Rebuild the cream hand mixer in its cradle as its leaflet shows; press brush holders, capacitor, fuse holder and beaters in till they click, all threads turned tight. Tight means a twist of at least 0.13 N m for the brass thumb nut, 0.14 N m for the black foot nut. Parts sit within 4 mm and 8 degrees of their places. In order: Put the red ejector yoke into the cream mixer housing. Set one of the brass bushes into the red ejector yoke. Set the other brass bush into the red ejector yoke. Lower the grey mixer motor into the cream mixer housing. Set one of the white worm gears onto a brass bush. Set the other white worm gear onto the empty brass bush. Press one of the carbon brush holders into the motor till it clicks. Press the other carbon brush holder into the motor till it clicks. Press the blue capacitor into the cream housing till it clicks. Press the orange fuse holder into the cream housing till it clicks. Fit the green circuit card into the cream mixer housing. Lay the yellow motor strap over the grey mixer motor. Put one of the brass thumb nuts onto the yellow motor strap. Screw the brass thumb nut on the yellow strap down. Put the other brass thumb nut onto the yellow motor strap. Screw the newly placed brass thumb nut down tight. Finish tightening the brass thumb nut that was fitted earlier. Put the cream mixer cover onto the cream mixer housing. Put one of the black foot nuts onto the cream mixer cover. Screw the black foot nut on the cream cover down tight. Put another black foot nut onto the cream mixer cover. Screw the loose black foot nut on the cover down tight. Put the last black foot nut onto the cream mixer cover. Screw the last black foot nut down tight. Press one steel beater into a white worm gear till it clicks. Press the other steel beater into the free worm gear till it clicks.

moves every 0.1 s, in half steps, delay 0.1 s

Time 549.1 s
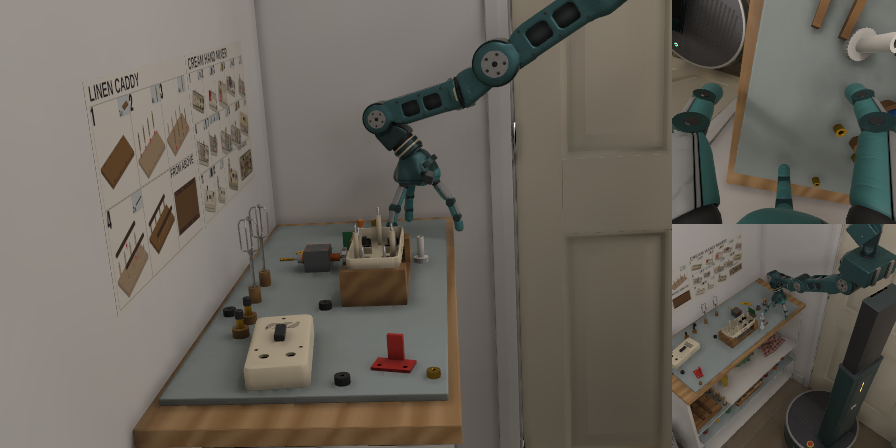C515 R535623699500600500405500533148t500416653i573542653m427542653e577540688

hold
R500494500e500494500
R500480500e500482500
R500468500e500468500
R502466500e500464500
R502476500e500472500
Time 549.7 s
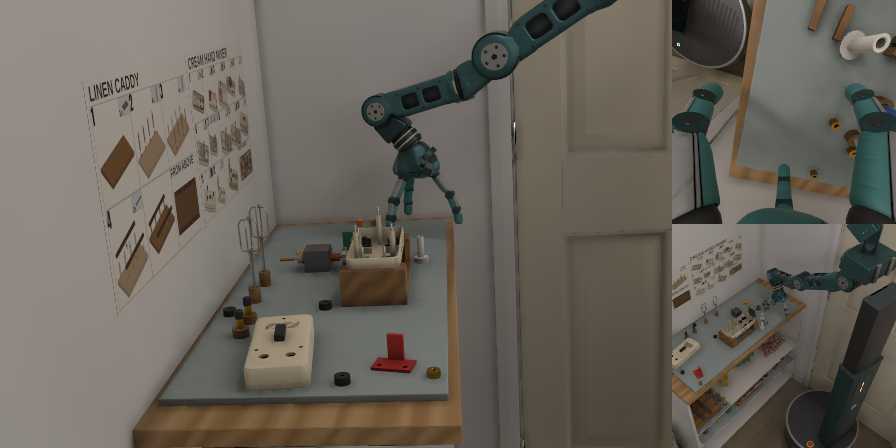C515 R535618699500600500405500533148t500416653i573542653m427542653e577536688

hold
hold
hold
hold
hold
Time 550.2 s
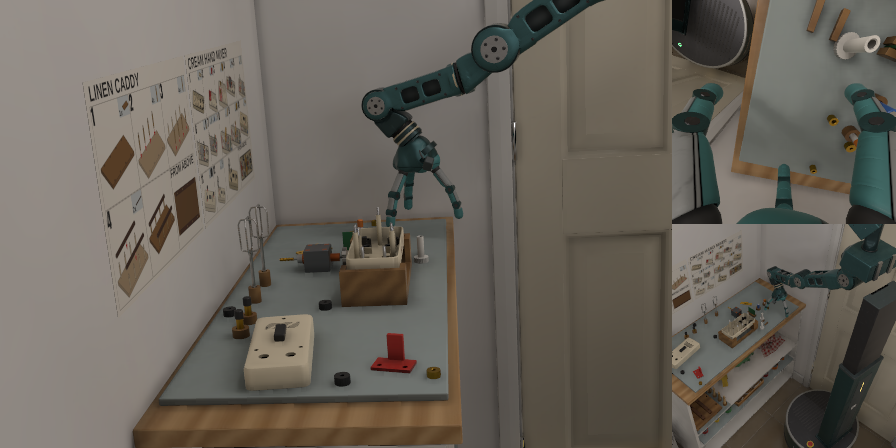C515 R535616699500600500406500533148t500416653i573542653m427542653e577533688

R494500501502514502500t500504500i496498500m504498500
R490502503506530505500t500510500i492495500m508495500
R489502505508544503500t500512500i490494500m510494500
R494502503506554501500t500510500i491495500m509495500
R496494504504558496500t500507500i491495500m509495500
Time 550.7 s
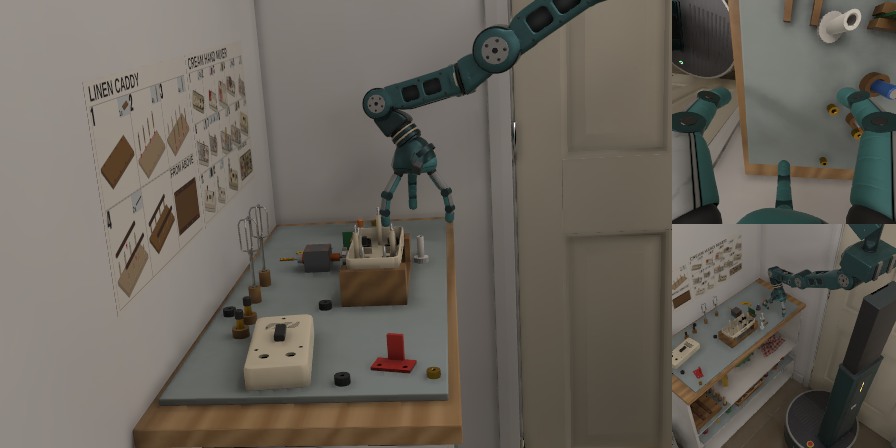C515 R534616700499600504417497555130t500427653i564537653m436537653e578533689

R502490502503560492500t500505500i491495500m509495500
R504484502501558492500t500505500i491495500m509495500
R506484501501558490500t500506500i491495500m509495500
R508480501499558488500t500507500i490494500m510494500
R508478501497558488500t500508500i490494500m510494500
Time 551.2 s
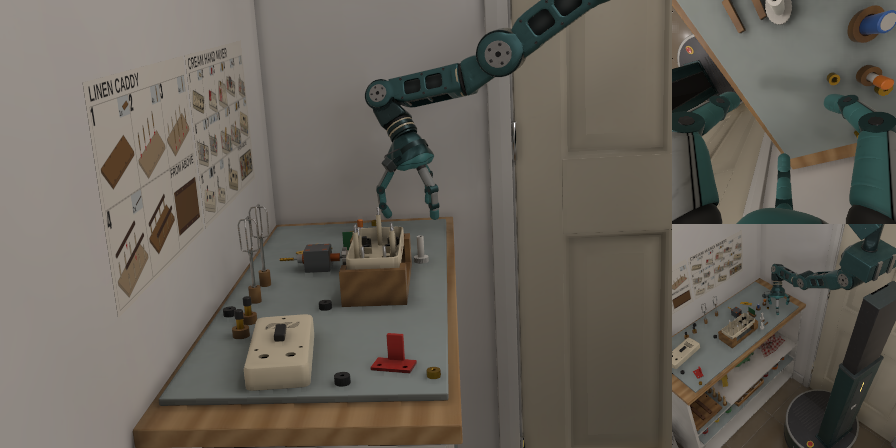C515 R534613700509599505458500591105t500436653i551529653m449529653e581535691

R508474503497558488500t500508500i490494500m510494500
R510472501497558488500t500508500i490494500m510494500
R512468501495558491500t500508500i490494500m510494500
R514462502495558493500t500508500i489494500m511494500
R520454504500558498500t500510500i489494500m511494500
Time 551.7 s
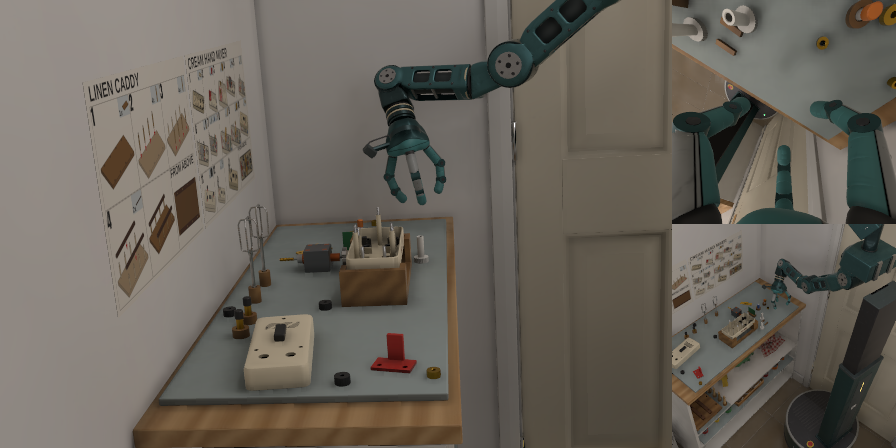C515 R537605700519598493511505599074t500448653i536521653m464521653e587541694

R524448505504556504500t500512500i489494500m511494500
R526440503509554511500t500512500i489493500m511493500
R526432501516552516500t500513500i495497500m505497500
R526432501519552514500t500513499i495497499m505497499
R524434503517554510500t500513499
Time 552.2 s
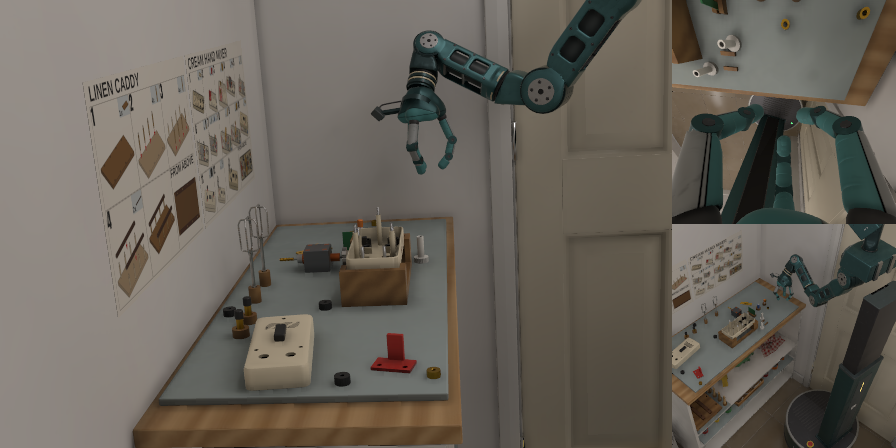C515 R543589701506600494558502582041t500466653i523513653m477513653e602555691

R516446504511548507500t500506498i489494496m511494496
R510460503506536505500t500501500i499499500m501499500
R506478501502520502500t500501500
R502492500500508500500t500511497i490494495m510494495
Rt500500501i502501501m498501501
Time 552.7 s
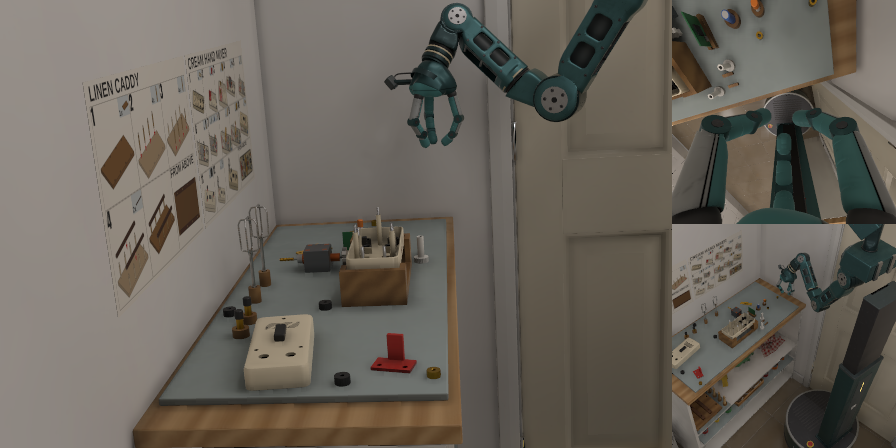C515 R546578702499600500581501559029t500474652i519511652m481511652e608559688

Rt500500501i499500500m501500500
Ri507504503m493504503
B500500502
B500500507
B500500513
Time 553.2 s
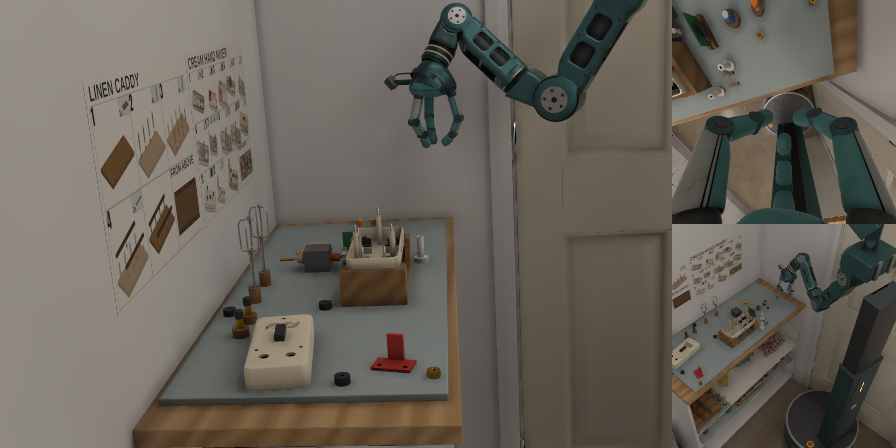C515 R546578702500600500581500559028t500476652i519511652m481511652e608559688

B500500519
B500500525
B500500531
B500500536
R500500498 B500500541
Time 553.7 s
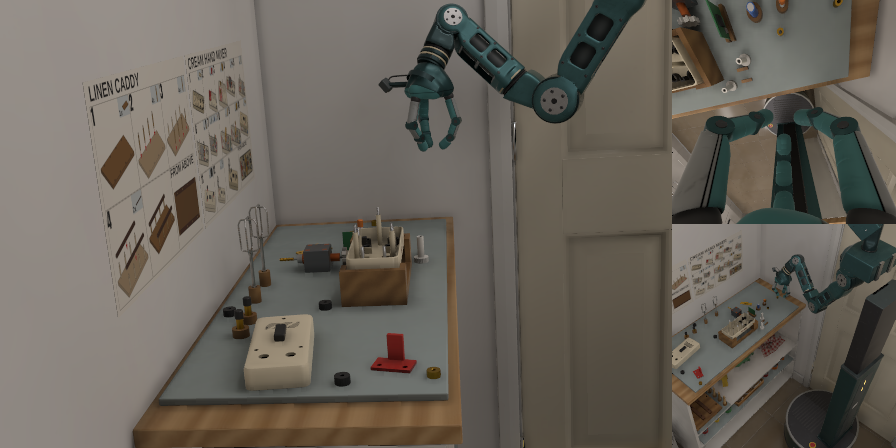C515 R543578691500600500575500566029t500476652i520511652m480511652e606559683

B500500546
B500500551
B500500556
B500500560
B500500564
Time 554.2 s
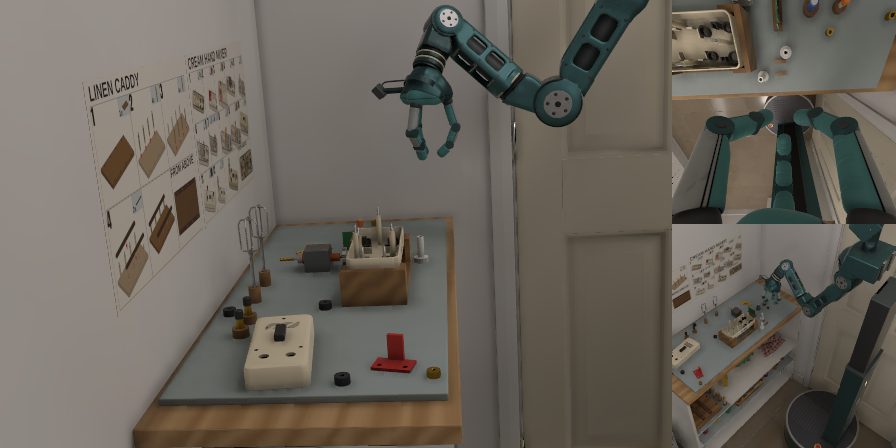C515 R540578667500600500562500579029t500476652i520511652m480511652e603559672

R500500498 B500500568
B500500572
B500500575
B500500577
B500500580
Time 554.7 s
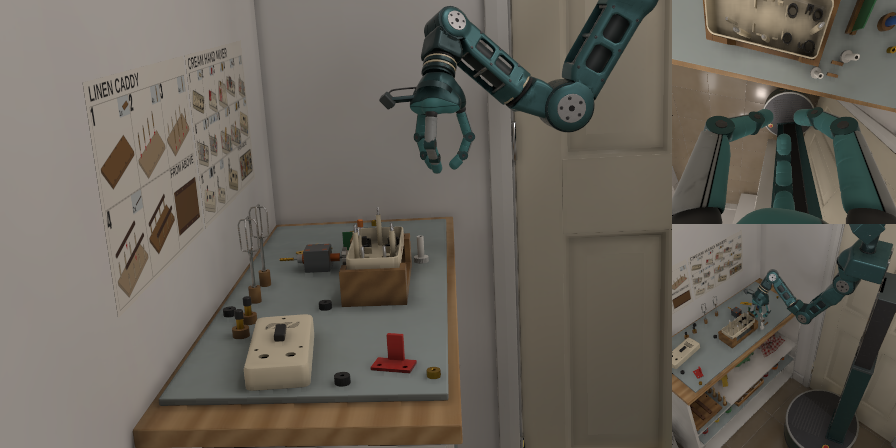C515 R543578634500600500539500592029t500476652i520511652m480511652e602559656

B500500583
B500500584
B500500585
B500500586
B500500587
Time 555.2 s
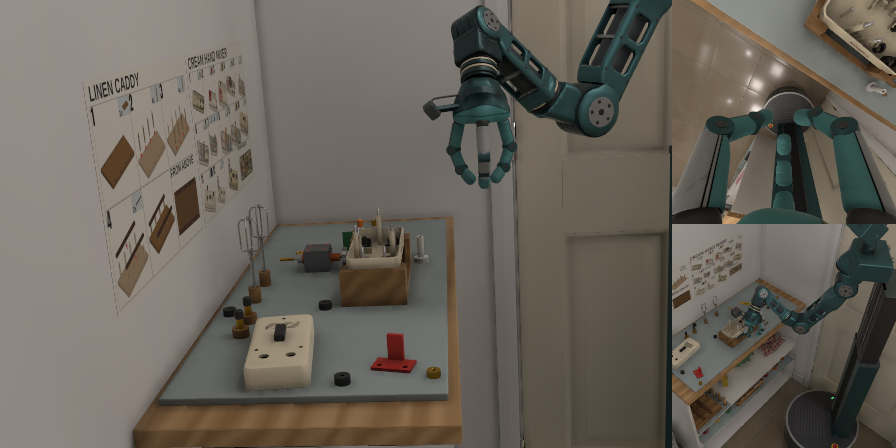C515 R557578598500600500508500600029t500476652i520511652m480511652e607559637

B500500587
B500500587
B500500587
B500500585
B500500584
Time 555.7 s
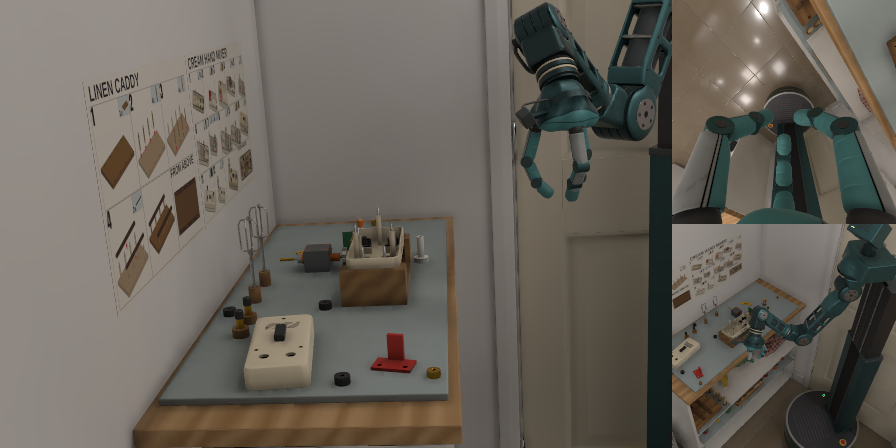C515 R583578567500600500476500597029t500476652i520511652m480511652e618559620

B500500582
B500500579
B500500577
B500500574
B500500571
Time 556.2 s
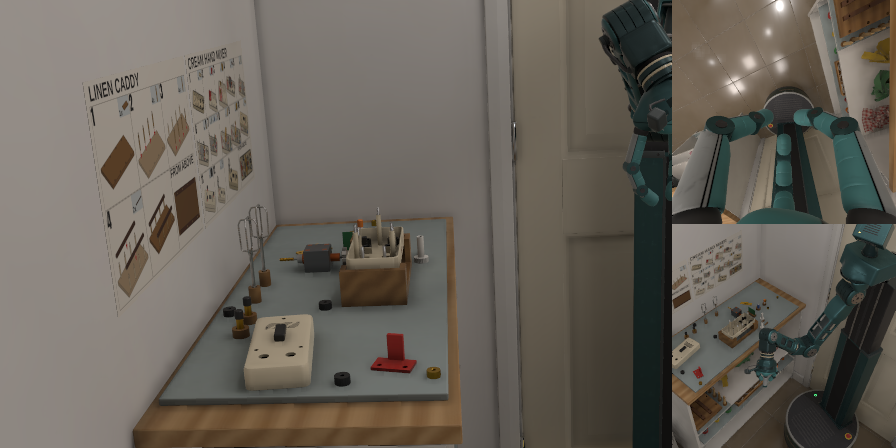C515 R614578547500600500448500586029t500476652i520511652m480511652e632559608

B500500566
B500500562
B500500558
B500500554
R498500500 B500500549
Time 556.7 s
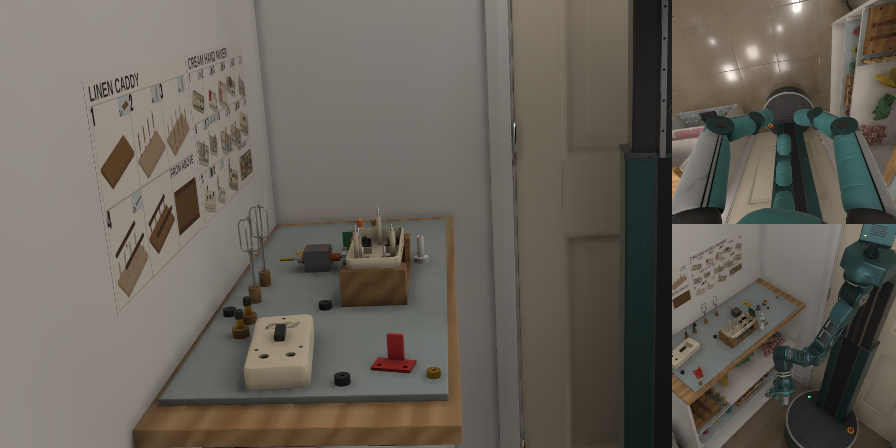C515 R643578538500600500430500571029t500476652i520511652m480511652e646559602

B500500544
B500500539
B500500534
B500500528
B500500522
